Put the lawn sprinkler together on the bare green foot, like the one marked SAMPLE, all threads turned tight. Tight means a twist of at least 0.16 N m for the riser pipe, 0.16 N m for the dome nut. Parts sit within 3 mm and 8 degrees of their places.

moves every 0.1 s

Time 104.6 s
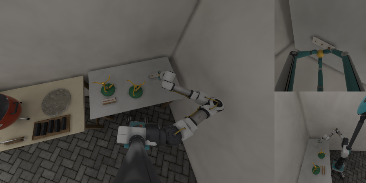C569 R561721381499583555401505490023t500482699i515509699m484509699e629663280

R449472473492488508500
R449471473491488509500
R450472473491488509500
R449473473491488508500
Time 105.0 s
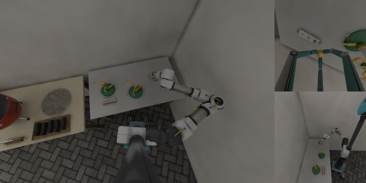C569 R544713373484587547403494478023t500482699i515509699m484509699e628658284

R448475472491487507500
R447476473492488505500e485485521
R446478472492488503500
R444480472492488500500
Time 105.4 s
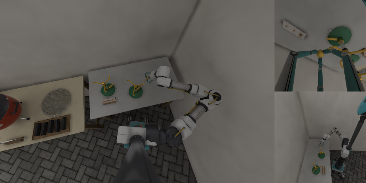C569 R522704363471590534408484464023t500482699i515509699m484509699e622653292

R442484471492488496500i488495496
R443489472492488491500
R444494473493489487500e445476546
R449501476493490483500e440475544
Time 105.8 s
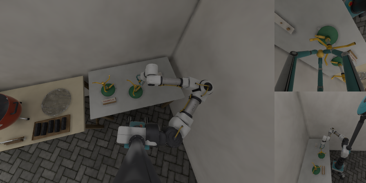C569 R503701353478595521413490452023t500482699i515509699m484509699e608647307

R455508479492492482500
R467512485493494484500
R481511491495497489500
R493508496498499494500
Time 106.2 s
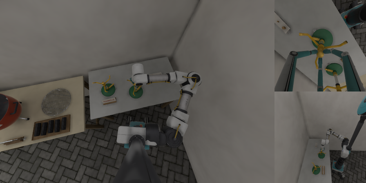C569 R495706348494599512415501447023t500483699i515509699m484509699e590641320

hold
hold
hold
hold
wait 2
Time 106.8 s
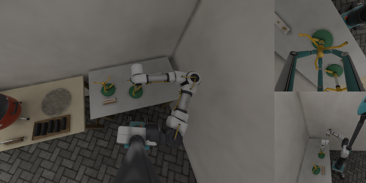C569 R495707348494599512415502447023t500483699i515509699m484509699e588641320

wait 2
R498501500
R499503500
R499505500499500499500
R499505500m513494496
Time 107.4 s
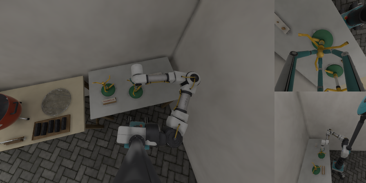C569 R495708348495599512415502447023t500483699i515509699m484509699e588642321

R499506499
R499506499
R499506499
R499505499
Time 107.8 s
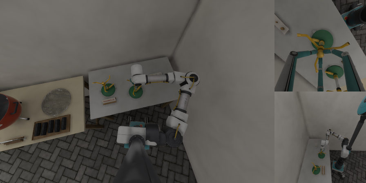C569 R495710348495599511415502447023t500483699i515509699m484510699e587643321

R499499499
hold
hold
hold
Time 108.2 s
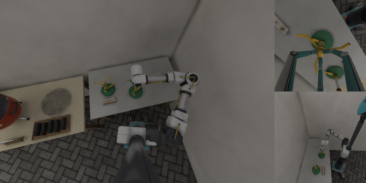C569 R495710348495599511415502447023t500482699i515509699m485510699e587643321

hold
hold
R499495499
R499492499i487496496
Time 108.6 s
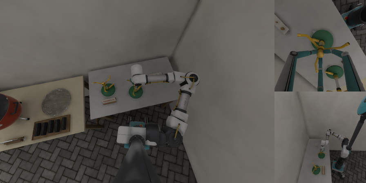C569 R495709348495599511415502447023t500483699i515509699m485510699e587643321

hold
hold
hold
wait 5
R500500499500500501500
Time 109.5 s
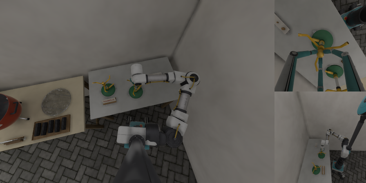C569 R495708348495599511415502447023t500483699i515510699m484510699e587642321

R500502499
R500504500
R500506500
R499506499
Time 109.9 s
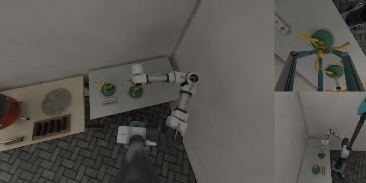C569 R495709348494599511415501447023t500483699i515510699m484510699e588643321

R499505499
hold
Rm512492495
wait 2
Rt500504499i494498498m506496498
Rt500499500i500500501m500500501
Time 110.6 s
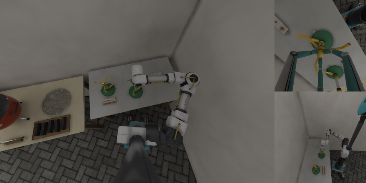C569 R495711349494599511415501447023t500483699i515510699m484510699e588644321

R499500499499500499500i501500500m499501500
R498500499498500499500t500498500i501501500m499501500
R498500500496500498500t500498500i501501500m499501500
R497499501495500497500t500497500i502502500m498501500
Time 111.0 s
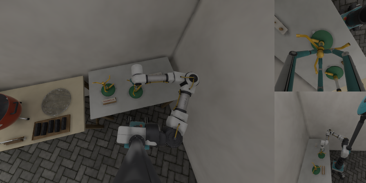C569 R495711348495600509415500447027t500480699i517511699m482511699e587644321

R497499501494500496500t500497500i503502500m497501500
R497498500493496496500t500497500i503501500
R498498500495478496500
R499498499498458498500
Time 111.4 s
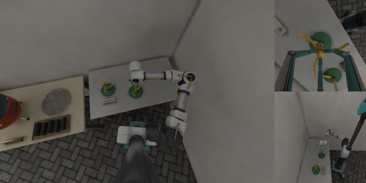C569 R495711348499600501419500441034t500477699i520512699m480512699e583643323

R499499499500443499500i501500500e499506501
R499499499500438500500
R499499499501436500500
R499499499501436500500t500499500e501506500
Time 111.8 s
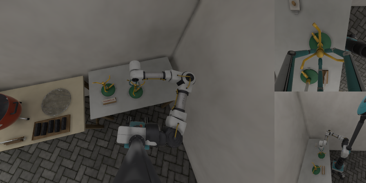C569 R495711348499600500478500403035t500476699i521512699m479512699e583646323

R499499499501436500500
R499499499500436499500
R499500499500436499500
R499499499500436500500t500502500i498499500m502498500e501506500
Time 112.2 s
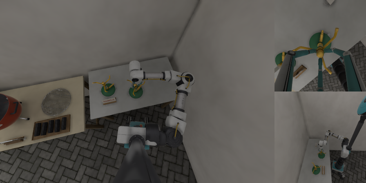C569 R495711348500600500544500410036t500475699i521512699m479512699e582648324

R499499499500436500500t500504500i496498500m504497500
R499499499501439500500i496498500m504498500
R499499499501457500500t500504500i496498500m504498500
R499499499500477500500t500504500i497498500
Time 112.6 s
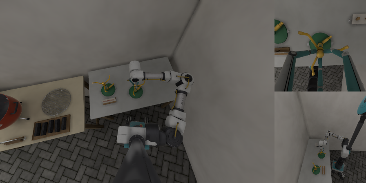C569 R495711348500600500595500469026t500480699i517510699m484509700e582650324

R499499499500492500500t500501500i498498499m503499499
Rt500504498i493496497m508496497
Rt500508497i488493495m513493495
Rt500509497i488492496m514493495
hold
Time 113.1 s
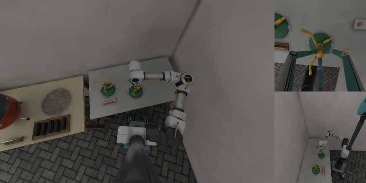C569 R495711348500600500597500476022t500482698i515509699m485508699e582650324

R499498499500504500500
R499498499500522500500e502496499
R498498499500544500500
R498498499500559500500i487494496m512492496
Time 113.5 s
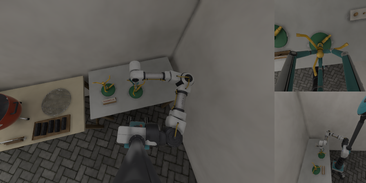C569 R495711348500600500585500447022t500482698i516508699m486509699e583649324

R498499499500565500500e502494499
R499499499500566500500
R499499499500567500500
R499499499500567500500i486495496
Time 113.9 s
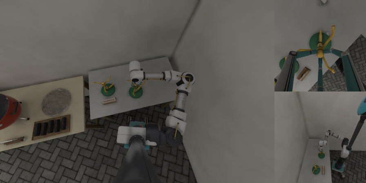C569 R495711348500600500521500402022t500482698i516508699m486509699e583647324

R499499499500567500500e501494499
R499499499500567500500
R499499499500567500500
R499499499500567500500e503492498
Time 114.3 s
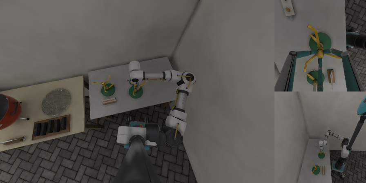C569 R495711348500600500444500417022t500482698i515509699m485508699e583645323

R499499499500567500500m512491495
R499499499500567500500
R499499499500567500500e503493498
R499499500500566500500
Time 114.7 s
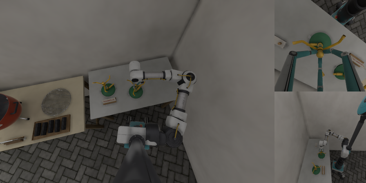C569 R495711348500600500401500484022t500482698i515509699m485508699e583642323

R499499499500566500500
R499499499500567500500e502491498
R499499499500567500500
R499499499500567500500
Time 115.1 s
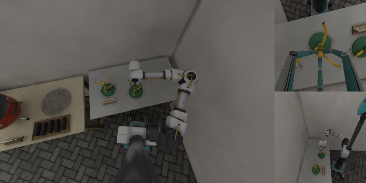C569 R495711348500600500420500560022t500482698i515509699m485508699e583639322

R499499499500567500500
R499499499500567500500e501491498
R499499499500567500500
R499499499500566500500
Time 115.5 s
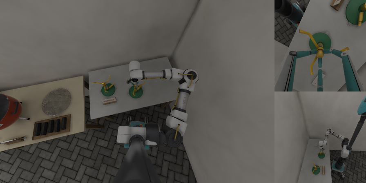C569 R495712349500600500488500599022t500482698i515509699m485508699e582636322

R499499499500566500500e501489497
R499499499500567500500
R499499498500567500500
R499499498500567500500
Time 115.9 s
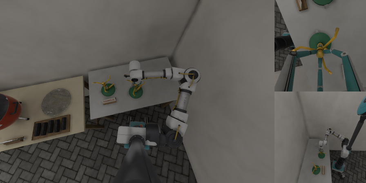C569 R495711348500600500563500577022t500482698i515509699m485508699e582632321

R499499498500563500500t500506499i490497497m509494497
R499499499500545500500t500502500i497499499m503498499
R499499499500520500500t500499500i501500500m499500500
R498499499500486500500t500499500i501500500m499500500e501501500
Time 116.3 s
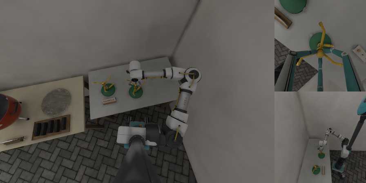C569 R495711348500600500591500541025t500481699i517509699m484509699e582630321

R498499499500459500500t500498500i501501500m498500500
R498499499500442500500t500497500i501501500m498501500
R499499499501436500500i502501500m498502500
R500499499500434500500t500500499e502511502
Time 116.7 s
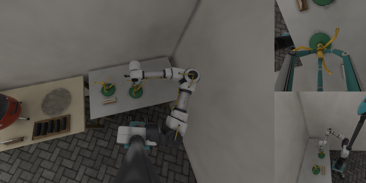C569 R495711348500600500546500589030t500478699i518510699m481510700e582633321

R499499499500434500500t500501500i502501500m498501500
R499499499500434500500t500499501i502502500m498501500
R498499499500434500500t500498501m498501500
R499499499500434500500t500498501i501501500m499501500e503509501
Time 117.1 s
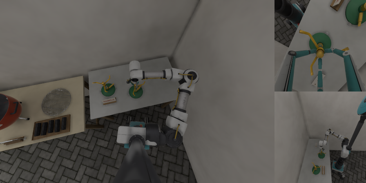C569 R495711348500600500469500595034t500477699i520512699m479511700e582637322

R499499499500434500500i501500500
R499499499501434500500t500499500
R499499499501434500500
R499499499500434500500e501508501
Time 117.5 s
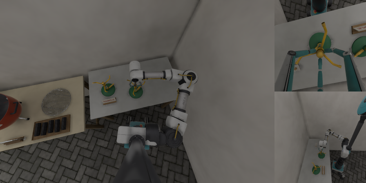C569 R495711348500600500410499544036t500476699i521512699m479512700e583640323

R499499499500434499500
R499499499500434499500
R499499499500434500500
R499499499500434500500e500508501
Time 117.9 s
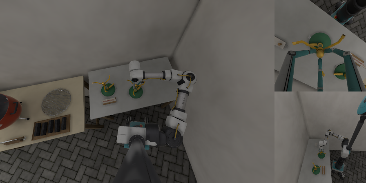C569 R495711348500600500406500466036t500476699i521512699m479512700e583642323

R499499499500434500500
R499499499501434500500
R499499499501434500500e501506500
R499499499500434500500
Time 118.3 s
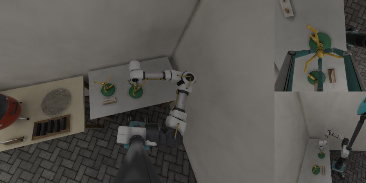C569 R495711348500600500459500409036t500476699i521512699m479512700e583645323

R499499499500434500500t500503500i498499500m503499500
R498500499500434500500t500505500i496498500m505498500
R499500499500437500500i496498500m505498500
R499499499500455500500t500504500i496498500m504498500e501503500
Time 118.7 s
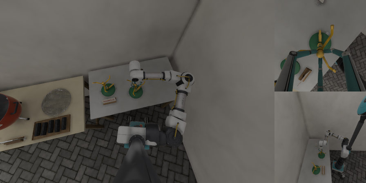C569 R495711348500600499534500406026t500481699i517510699m484510700e582648324

R499499499501476500500t500503499i497498499m504497499
Rt500507498i492495497m509495497
Rt500510496i487492495m514492494
Rt500510497m514493495
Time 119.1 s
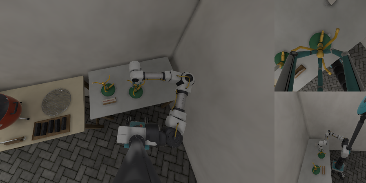C569 R495712348500600500546500411022t500483699i515509699m485509699e583648324

hold
hold
R499498499500521500500
R499498499500542500500
R499498499500557500500
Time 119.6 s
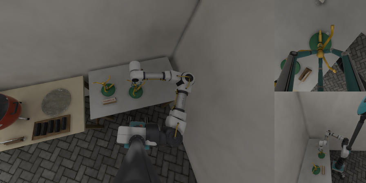C569 R495712348500600500518500402022t500483699i516508699m486509699e583647323

R499498499500561500500t500507498i489497497m510493496e501494499
R499498499500562500500t500506499i491498498m508493497
R499498499500563500500
R499499499500563500500e500493499
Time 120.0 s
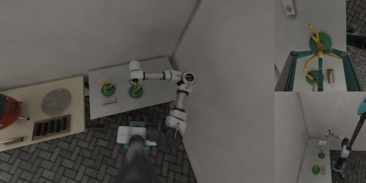C569 R495711348500600500446500416022t500483699i516509699m485509699e583645323

R499499499500563500500t500506498
R499499499500563500500
R499499499500563500500e500493499
R499499499500563500500
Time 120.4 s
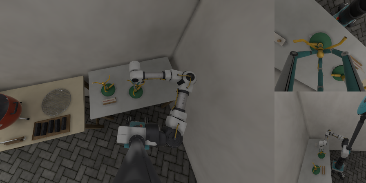C569 R495711348500600500403500477022t500483699i516509699m485509699e583643323

R498499499500563500500i490498497
R498499499500563500500
R499499499500563500500e502492498
R499499499500562500500
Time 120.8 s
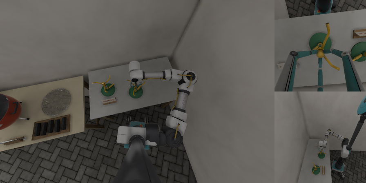C569 R495712348500600500413500550022t500483699i516509699m485509699e582640323

R499499499500562500500
R499499499500563500500e501491498
R499499500500563500500
R499499499500563500500
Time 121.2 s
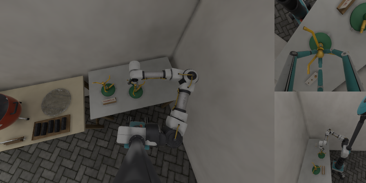C569 R495711348500600500471500596022t500482699i516509699m485509699e582637322

R499499499500563500500
R499499499501563500500e500491498
R499499499501563500500
R499499499501562500500
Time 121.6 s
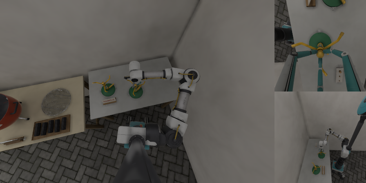C569 R495712348500600500545500589022t500483699i515509699m485509699e582634322

R499499499500563500500e501489497
R499499500500563500500
R499499499500560500500t500505499i492498498m507495498
R499499499500542500500t500502499i498499499m503498499
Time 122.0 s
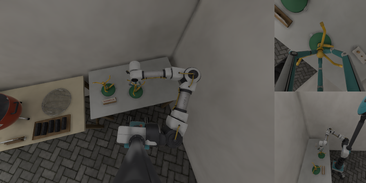C569 R495712349500600500593500536023t500482699i515509699m485509699e582631321

R499499499500519500500t500499500i501500500m500501500
R499499499500485500500t500499500i501501500m499501500
R499499499500458500500t500498500i501502500m498501500e502507501
R499499499500440500500t500498500i502502500m498501500
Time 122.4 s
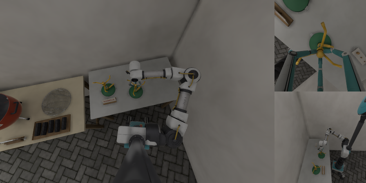C569 R495712349500600500584500554027t500480699i517510699m483510700e582631321

R499499499500434500500t500497500i503502500m497501500
R499499499500433500500i502501500
R499499499500433500500t500498500i502501500m498501500e503510501
R499499499500433500500
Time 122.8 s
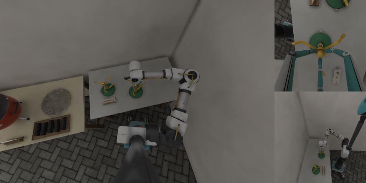C569 R495712348500600500519500598034t500477699i520512699m480511700e582635322

R499499499500433500500t500499500
R499499499500433500500m499501500
R499499499500433500500e500511502
R499499499500432500500
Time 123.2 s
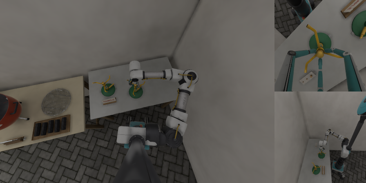C569 R495711348500600500442500582035t500476699i521512699m479512700e583638322

R499499499500432500500e500507501
R499499499500432500500
R498499499500433500500
R498500499500433500500
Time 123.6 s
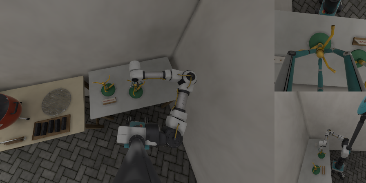C569 R495712349500600500401500513035t500476699i521512699m479512700e583641323

R499500500500433500500e500508501
R499499499500433500500
R499498499501433500500
R499499499501432500500
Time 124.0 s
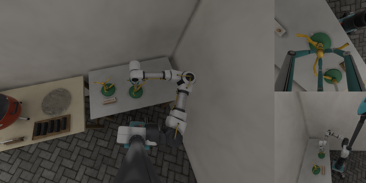C569 R495712349500600500422500437035t500476699i521512699m479512700e583644323

R499499499500432500500
R499499499500433500500e502506500
R499499498500433500500
R499499498500433500500
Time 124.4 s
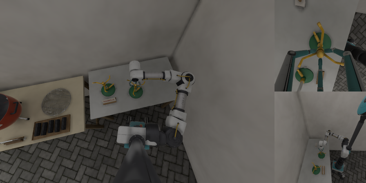C569 R495712348500600500492500400035t500476699i521512699m479512700e582646324

R499499499500432500500
R499499499500432500500e501506500
R498499499500433500500t500502501i499499501m503498500
R499499499500433500500t500504501i497498501m505497500
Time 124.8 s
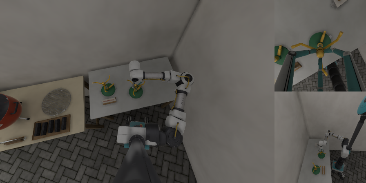C569 R495712348500600499567499426033t500478700i520512700m480511700e582649324

R499499499500436500500t500505500i496498500
R499499499500454500500t500502499i499499499m501499499
R498499499500476500500t500506498i493496498m506496498
Rt500510497i489493496m512493496
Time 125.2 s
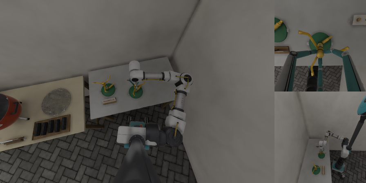C569 R495712348500600499594499467025t500481699i516509699m484509699e582651324

R499499499500498500500t500510497i488493496m512493496
hold
Rm512494496
hold
R499499499500504500500t500510498m513493496
R499499499501522500500e503496499
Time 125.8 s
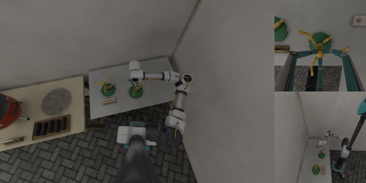C569 R495712348500600499595500468022t500483699i515509699m485509699e582651324

R499499499501544500500t500510497i489493496
R499499499500559500500i488494496m513491495
R499499499500565500500i486495496m512490495e501494499
R500499499500566500500t500508498i488496497m509491497
